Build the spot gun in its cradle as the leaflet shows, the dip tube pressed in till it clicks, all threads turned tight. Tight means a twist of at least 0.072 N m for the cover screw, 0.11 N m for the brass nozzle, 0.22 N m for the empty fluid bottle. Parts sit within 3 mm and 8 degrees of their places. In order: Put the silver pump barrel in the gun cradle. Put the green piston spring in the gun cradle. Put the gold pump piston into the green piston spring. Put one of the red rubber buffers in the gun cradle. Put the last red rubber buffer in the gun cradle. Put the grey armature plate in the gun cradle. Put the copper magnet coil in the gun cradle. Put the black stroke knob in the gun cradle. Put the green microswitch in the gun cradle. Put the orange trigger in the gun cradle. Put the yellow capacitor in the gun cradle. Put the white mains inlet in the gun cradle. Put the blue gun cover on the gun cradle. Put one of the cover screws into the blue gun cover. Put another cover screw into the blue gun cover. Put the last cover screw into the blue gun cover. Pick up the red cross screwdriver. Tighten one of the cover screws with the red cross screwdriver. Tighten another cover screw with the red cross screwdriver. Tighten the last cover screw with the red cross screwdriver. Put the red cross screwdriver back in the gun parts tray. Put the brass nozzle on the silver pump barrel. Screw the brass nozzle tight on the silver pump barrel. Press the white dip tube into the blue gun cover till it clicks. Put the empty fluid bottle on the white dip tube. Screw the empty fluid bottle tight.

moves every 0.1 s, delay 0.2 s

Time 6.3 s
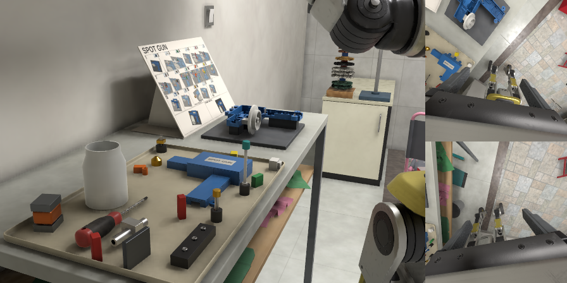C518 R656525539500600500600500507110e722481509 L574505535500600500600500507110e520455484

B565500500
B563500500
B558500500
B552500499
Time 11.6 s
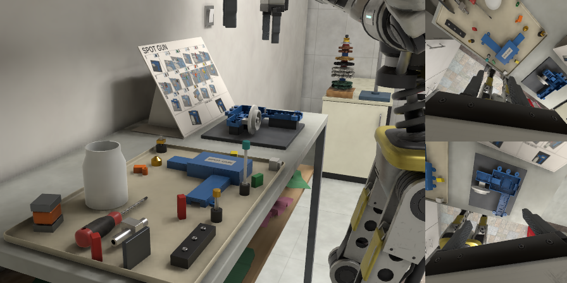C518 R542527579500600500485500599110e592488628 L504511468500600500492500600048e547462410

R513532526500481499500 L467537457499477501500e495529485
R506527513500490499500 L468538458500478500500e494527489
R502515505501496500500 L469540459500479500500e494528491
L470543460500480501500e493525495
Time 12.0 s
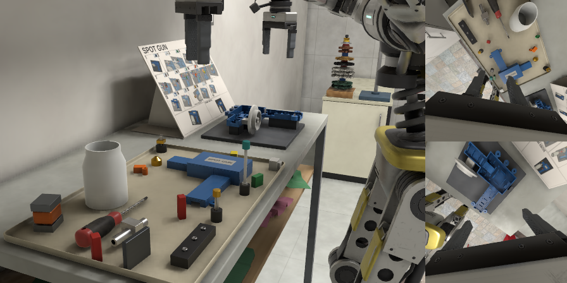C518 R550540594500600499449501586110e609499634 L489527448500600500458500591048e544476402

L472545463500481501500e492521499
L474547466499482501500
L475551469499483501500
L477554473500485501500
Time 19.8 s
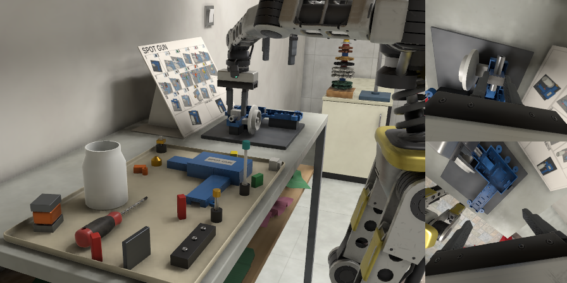C518 R551544596500600500446500584110e611500634 L517579565500600500408500540032e532505497

L500501500500500500507
L500500500500500500500
hold
hold
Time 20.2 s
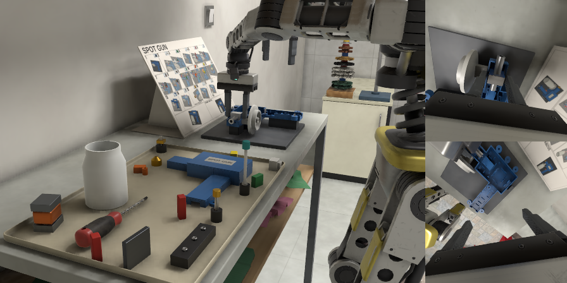C518 R551544596500600500446500584110e611500634 L517581565500600500409500540040e533507497

hold
L500490500
L500480499
L497480496500498501500
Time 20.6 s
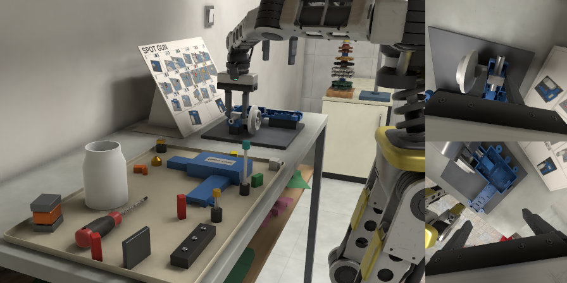C518 R551544596500600500446500584110e611500634 L517580565500600500409500540039e533507497

L493485492500495502492
L483490481501488505500e489481481
L472494469503480508500
L464497459504475510500
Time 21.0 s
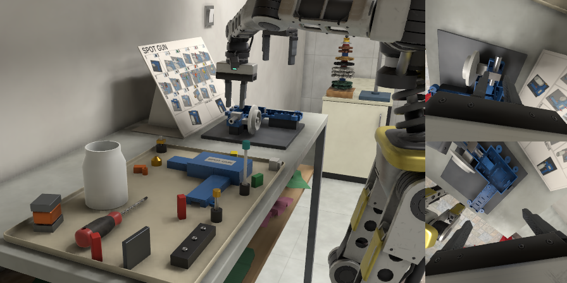C518 R551544596500600500446500584110e611500634 L515572562497600500406498535031e531501494

L461499455505472511500
L459501454507471511500
L459502454508472511500
L460502453509472511500
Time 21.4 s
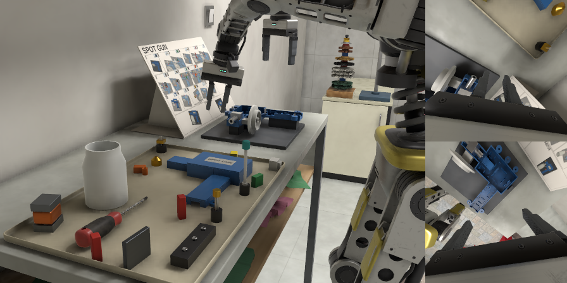C518 R551544596500600500446500584110e611500634 L499571544481598503402481496031e524492479

L460503453511472511500
L459504454512473511500e495501461
L460505454513473511500e494514456
L460506454515473510500e496518455
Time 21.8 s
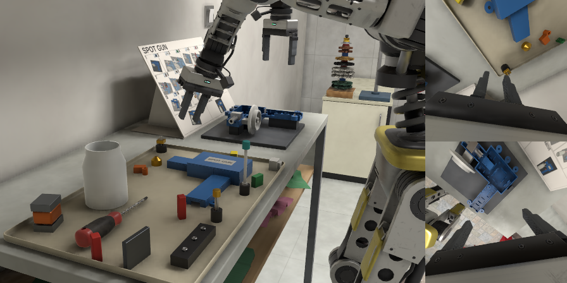C518 R551544596500600500446500584110e611500634 L480572524463593506417470452031e520487462

L459507454516474510500e499523455
L459508453517475510500e501526459
L460510453518476511500e504522464
L461512455519478510500
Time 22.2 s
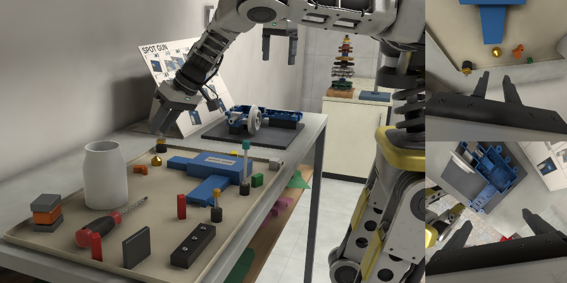C518 R551544596500600500446500584110e611500634 L462575503446584509448475418031e518494443

L465515460518481509500
L475516471513486506500
L486514484507492504500
L493509493503496502500
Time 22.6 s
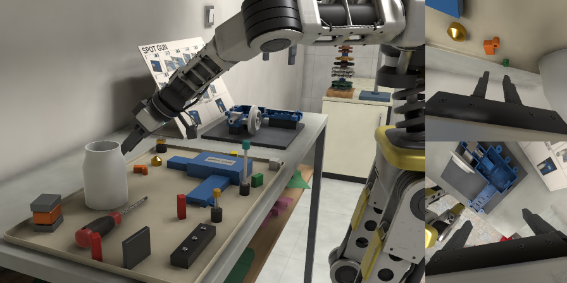C518 R551544595500600500446500584110e611500634 L446582485433573511479495402031e520505429

L497505497502499501500
hold
hold
L500500500
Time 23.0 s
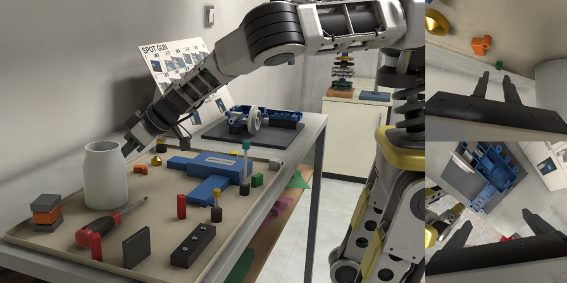C518 R551544596500600500446500584110e611500634 L443585482430571511484500401031e521510427

hold
L500500500500499500500
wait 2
L500508500
L500516499
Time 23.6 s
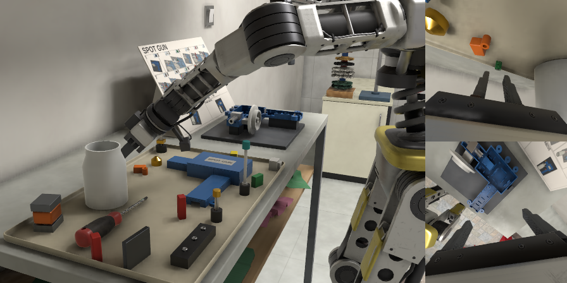C518 R551544596500600500446500584110e611500634 L443585482430571511485500401031e521511427

L500518499
L500515499
L500510500e500503503
hold
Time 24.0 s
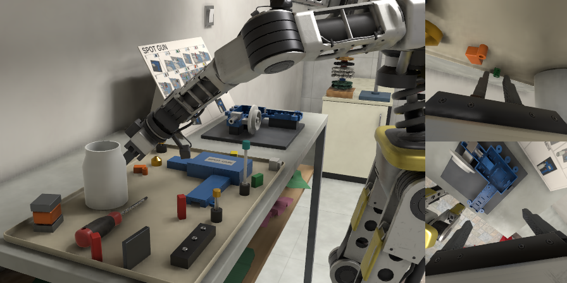C518 R551544596500600500446500584110e611500634 L443590481430571511485500401031e521514428

L500501501
hold
L500500500500500500480
hold
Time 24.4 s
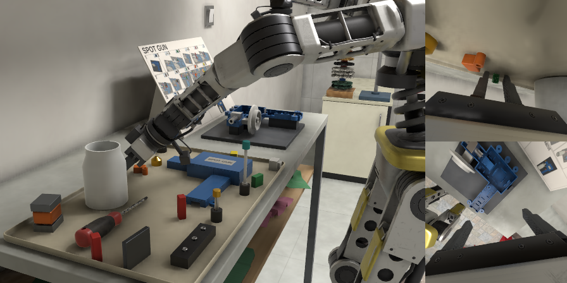C518 R551544596500600500446500584110e611500634 L443593481430571511485500401031e521515429

hold
hold
L500500500500500500496
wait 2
L501488501
L504477504502499499500
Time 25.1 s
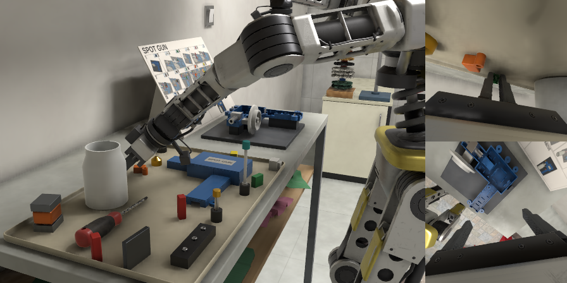C518 R551544596500600500446500584110e611500634 L443593481430571511485500401014e521515429

L515472519509497494500
L527474535516494488500e500483497
L536478546520491484500e498486503
L541483551522490481500e497491507
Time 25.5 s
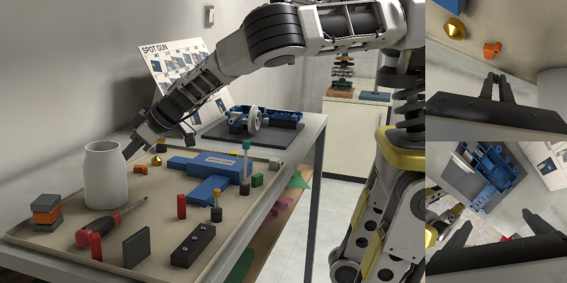C518 R551544595500600500446500584110e611500634 L448584487434574515489510401014e521511427

L542486553522489479500
L542488554521489478500
L544491554519488477500
L544491554517488476500e495506521
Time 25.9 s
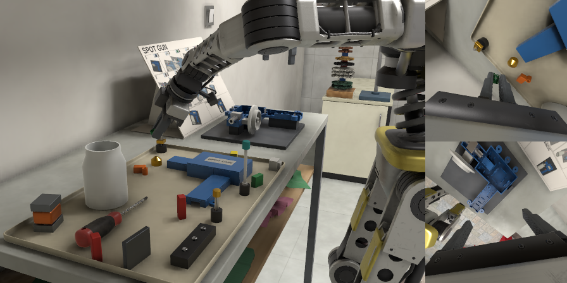C518 R551544596500600500446500584110e611500634 L466576509454583532512541410014e520507429

L544492554516488474500e495505524
L543493554515487473500
L543494553513487473500
L544495553511488472500
